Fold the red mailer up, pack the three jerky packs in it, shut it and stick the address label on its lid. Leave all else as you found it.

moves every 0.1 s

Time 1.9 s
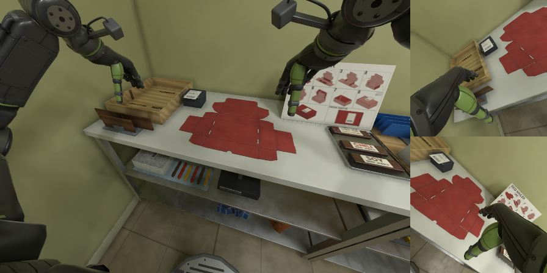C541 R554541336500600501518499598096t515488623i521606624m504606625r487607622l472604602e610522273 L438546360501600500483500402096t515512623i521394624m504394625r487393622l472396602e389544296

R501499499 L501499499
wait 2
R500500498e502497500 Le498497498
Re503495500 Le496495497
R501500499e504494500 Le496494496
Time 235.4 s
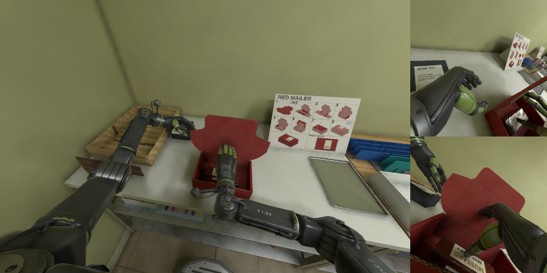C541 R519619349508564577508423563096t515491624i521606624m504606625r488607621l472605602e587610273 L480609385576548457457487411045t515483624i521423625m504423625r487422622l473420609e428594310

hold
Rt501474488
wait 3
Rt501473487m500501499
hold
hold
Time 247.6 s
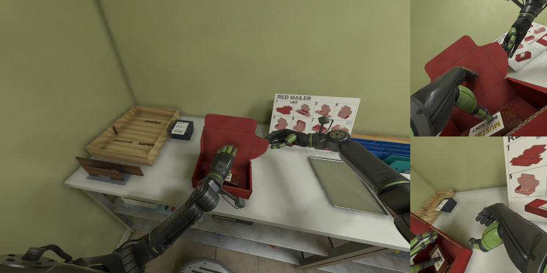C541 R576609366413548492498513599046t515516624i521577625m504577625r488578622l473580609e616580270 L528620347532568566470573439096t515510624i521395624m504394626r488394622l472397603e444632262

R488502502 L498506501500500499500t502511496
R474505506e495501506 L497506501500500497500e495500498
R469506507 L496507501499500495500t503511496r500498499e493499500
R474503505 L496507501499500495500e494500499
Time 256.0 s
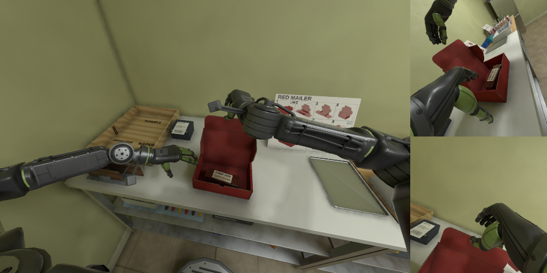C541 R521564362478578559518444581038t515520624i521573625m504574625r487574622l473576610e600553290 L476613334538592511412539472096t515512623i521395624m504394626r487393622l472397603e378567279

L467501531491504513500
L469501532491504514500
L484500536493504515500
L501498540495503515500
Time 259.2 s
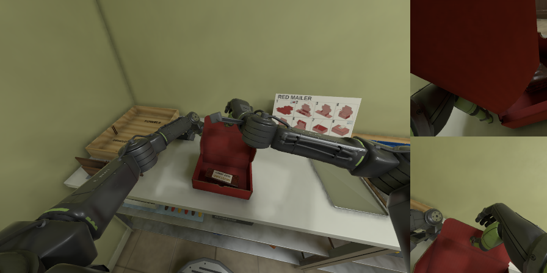C541 R522574363477578559517444581038t515520624i521573625m504574625r487574622l473576610e601558289 L516634372516598489402517513096t515512623i521395624m504394626r487393622l472397603e450580319

R500512497e500506499
R499503498e500501500
hold
Rt500505500i500495500m500495500r500494499l500497500 L499498498
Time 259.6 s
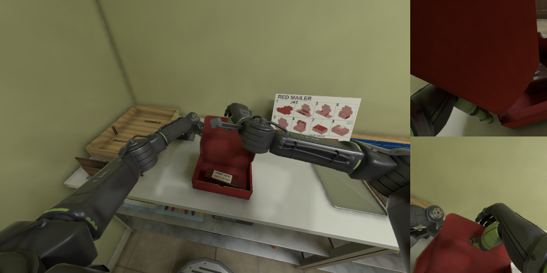C541 R522576362477578559517444581038t515520624i521573625m504573625r487574622l473576610e601560289 L516634372516598489402518513096t515512623i521395624m504394626r487393622l472397603e450580319

hold
Ri500495500m500495500r500494500l500497500
Rt500503500i500495500m500495500r500496500l500497500
Rt500503500i500495500m500495500r500495500l500497500
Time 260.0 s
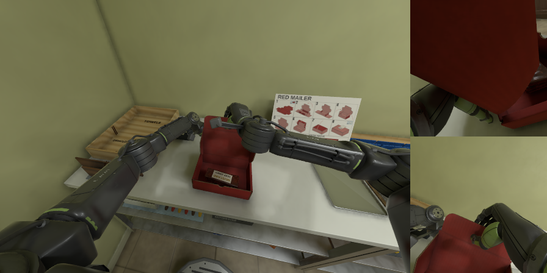C541 R522576362477578559517444581025t515526624i521566626m504566626r487567622l473572610e601560289 L516634372516598489402517513096t515512623i521395624m504394626r487393622l472397603e450580319

Rt500503500i500494500m500495500r500495500l500496500
Rt500504500i500494500m500494500r500495500l500495500
Rt500504500i500494500m500494500r500495500l500495500
Rt500504500i500494500m500494500r500495500l500494500
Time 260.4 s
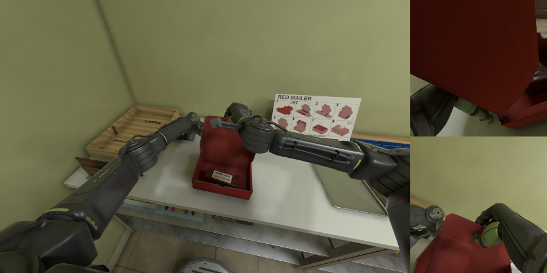C541 R522576362477578559517444581014t516530624i521559626m504559626r487560622l473566610e601560289 L516634372516598489402517513096t515512623i521395624m504394626r487393622l472397603e450580319

Rt499504500i500494500m500494500r500495500l500494500
Rt499504500i500494500m500494500r500495500l500494500
Rt500504500i500494499m500494499r500495500l500494499
Rt500503499i500497498m500499499r500493500l500489499
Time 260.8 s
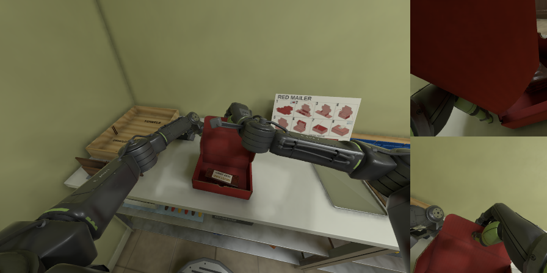C541 R522576362477578559517444581005t515532625i521554626m504552625r487554622l473558609e601560289 L516634372516598489402517513096t515512623i521395624m504394626r487393622l472397603e450580319

Rt501510497i499494497m500499499r500494500
Rt502516494i499492496m500499498
Rt502516494i499492497m500498498
R500499497t501516495i499491497m500497499r500499500
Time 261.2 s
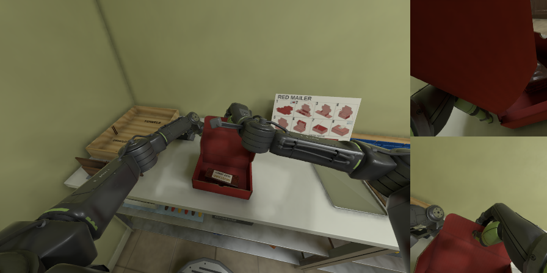C541 R522576362477578558517444581001t516536623i521553625m504551623r487549622l472551609e601560289 L516634372516598489402517513096t515512623i521395624m504394626r487393622l472397603e450580319

R498500487504500499500 L499499493501501500500
R495501477507501499500r500499500 L498499488
R493502473509501498500i500489496m501497499r500498500 L497499486500502500500
R494504475510500498500t501515495e500509499 L497499487
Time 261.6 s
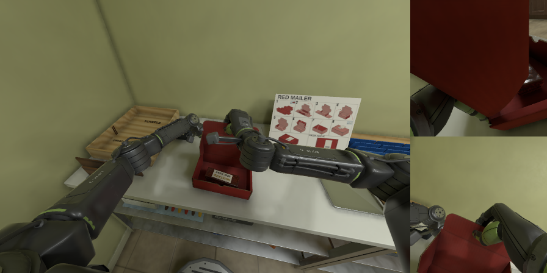C541 R520576355479573565517437576000t515537624i521552625m504550624r487548622l472551609e601563288 L515634368516598489403517515096t515512623i521395624m504394626r487393622l472397603e444581318

R495505481512499497500
R497507486513500497500i499490497m500497499r501497498 L499499497
R497509489514500497500
R497511490515500496500
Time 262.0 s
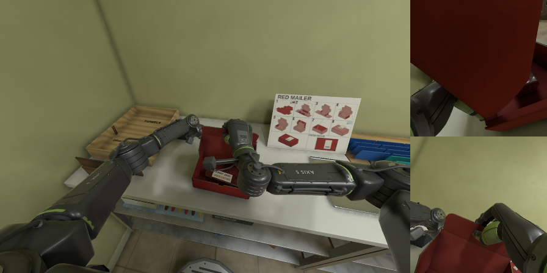C541 R519578348482557580513421560000t516537624i522553626m504550624r487547622l473551609e601568288 L515634367516598489403517515096t515512623i521395624m504394626r487393622l472397603e442582318

R498514491516500496500e496518498 L500499499
R498517492516500496500i498488495m500496498e496517498
R498519494516501496500e495520498
R499520495516501496500t500512496i498488495e494520498
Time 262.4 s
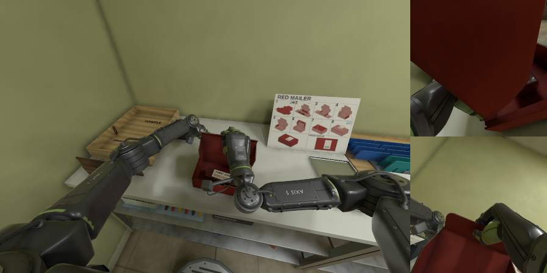C541 R518582345484536592509408538000t516539623i522553626m504551625r487549622l472552609e600575288 L515634367516598489403517515096t515512623i521395624m504394626r487393622l472397603e443582319

R500520498515500496500e494516498
R500520500513500497500t500510496m500494496r501494497l501498499
R500520501512501497500
R501520501513501497500i499491497
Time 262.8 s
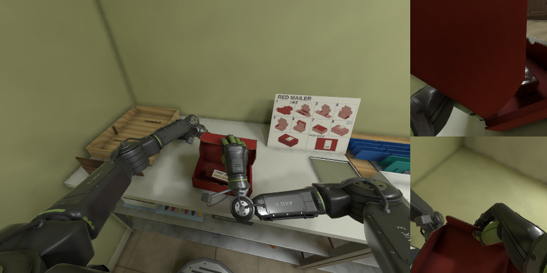C541 R518587344486516598504402517000t515537624i521550625m503551624r486551623l473551609e597581287 L515634367516598489403517515096t515512623i521395624m504394626r487393622l472397603e443582318

R502522504514500497500t501513495i499493497m501494497l501500500
R502523507514500497500
R503524511511500497500t502515495i499495498l499501500e488512502
R504523513507500498500i499496498r502492497l499501500e488509503
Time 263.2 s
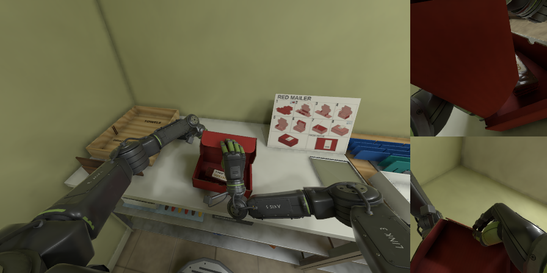C541 R518593347486495599499400495002t514536624i521551625m503555626r486556624l473552609e593587287 L515634367516598489403517515096t515512623i521395624m504394626r487393622l472397603e443582319

R503517510503500499500
R502513504t503516494i499491496m501492497r502490496
R501510501
L500499498501500500500
hold
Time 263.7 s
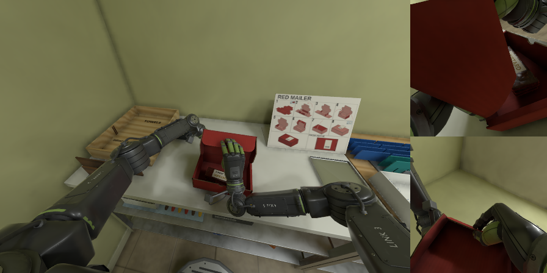C541 R519595348486491599498400491003t513537624i521552625m503557627r485558625l472553609e591588288 L515634367515598488403517516096t514512623i521395624m504394626r487393622l472397603e444582319

hold
R500502496492500502500t502512496i500493497m501493497r502492497
R499495491488501503500t501504499i500498499m500498499r501497499 Lt502500500
R498491491485500503500t500499500i500501500m500501500r500501500l500501500
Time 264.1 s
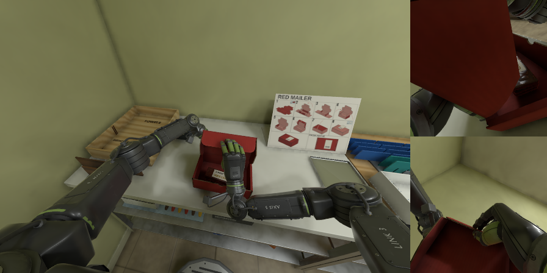C541 R518593346488501599500400501003t514536624i521552625m504556626r486557625l472553609e593587287 L515634367515598488403517516096t516512623i521395624m504394626r487393622l472397603e443582318

R499487493484500503500t500496500i500503500m500504500r500504500l499502500
R500484496484500504500t500494500i500505500m500506500r500505500l500503500e509487500 L500499499
R500482498484500504500t501483500i500516499m500516499r501517498l500520500e508485501
R499481495483500504500t501474501i500532498m500521499r501526497l502529500e507486501
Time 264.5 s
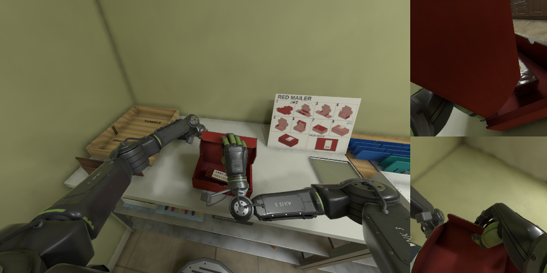C541 R518588344487524596506403525026t514525624i521564625m503568626r486570624l472566610e597582286 L515634366515598489403517516096t516512623i521395624m504394626r487393622l472397603e443582318

R497480489482500504500t501475501i499527500m500524500r501521498l502535498e505487502 Lt499500500
R495476479481500505500i500519500m500517499r501512499l501517499e501488504
R494473472480499505500r501507499e498489505
R498477483480497507500l499500500e505486502 Lt499500500
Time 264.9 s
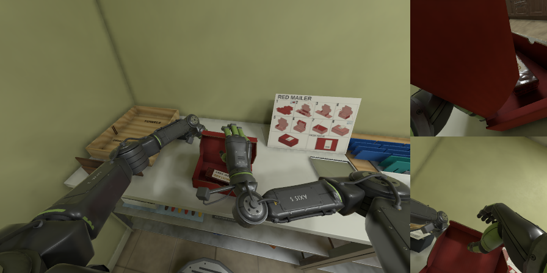C541 R516578335483550585512415552070t515504625i521589625m503589625r488588622l474588610e598577288 L515634366516598489403517516096t515512623i521395624m504394626r487393622l472397603e443582318

R505483501482495509500e514482495
R510486511484494511500
R512487513484493513500
R513488514484492514500
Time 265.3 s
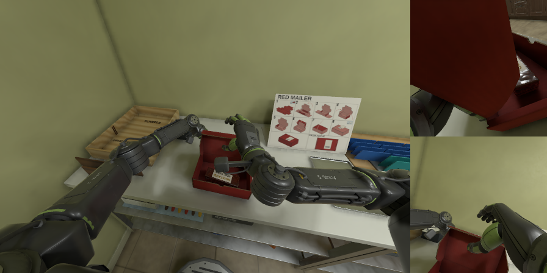C541 R519573340465565568519434573071t515504625i521590625m503589625r488590622l473590609e606570284 L515634366516598489403517516096t515512623i521395624m504394626r487393622l472397603e443582318

R513488514485491514500
R513490514485491515500
R512492515484492515500e519486482
R512496515483492514500 Lt501500500
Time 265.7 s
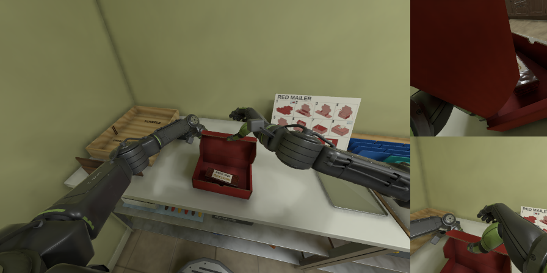C541 R524570346443569545520458589071t515504625i521590625m503589625r488590622l473590609e615565275 L515634367515598489403517516096t515512623i521395624m504394626r487393622l472397603e442582318

R512500515482491515500
R511503514481491516500
R511503514481491516500
R511504514481491515500
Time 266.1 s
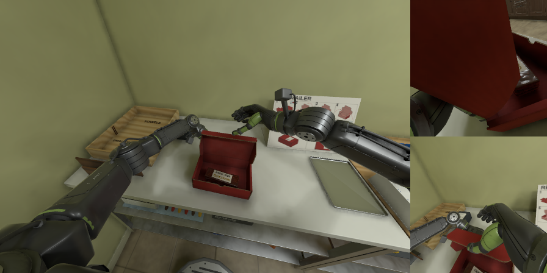C541 R528571352423562516513489599071t515504625i521590625m503589625r488590622l473590609e619561271 L515634366515598489403517516096t515512623i521395624m504394626r487393622l472397603e443582318

R510505514481491516500
R509506514480491516500
R508506513481491515500
R504503507489494510500
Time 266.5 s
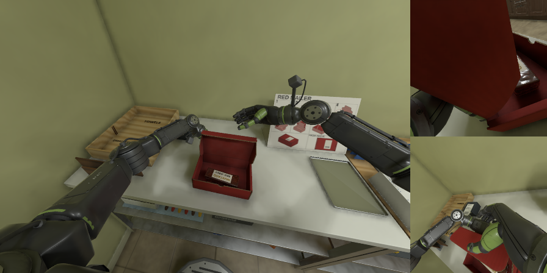C541 R532574357411544490499519598071t515504625i521590625m503589625r488590622l473590609e617564273 L515634366515598489403517516096t515512623i521395624m504394626r487393622l472397603e442582318

hold
hold
hold
hold
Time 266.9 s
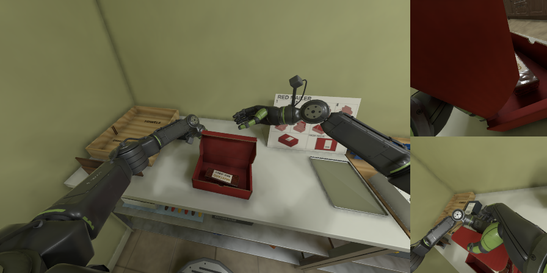C541 R532574357410543490498519598071t515504625i521590625m503589625r488590622l473590609e616565274 L515634366515598489403517516096t515512623i521395624m504394626r487393622l472397603e442582318

hold
hold
R498499499500499500500 Lt499500500
hold
R498499498500500500500
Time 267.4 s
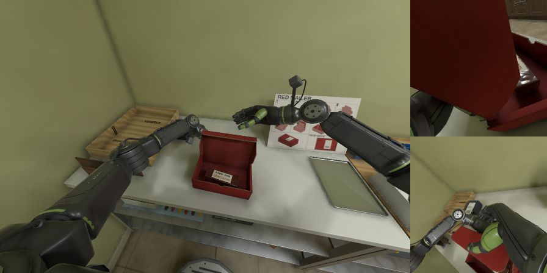C541 R532574357410543489497519598071t515504625i521590625m503589625r488590622l473590609e616565274 L515634366515598489403517516096t515512623i521395624m504394626r487393622l472397603e442582318

hold
hold
R500508501 Lt501500500
R500517504
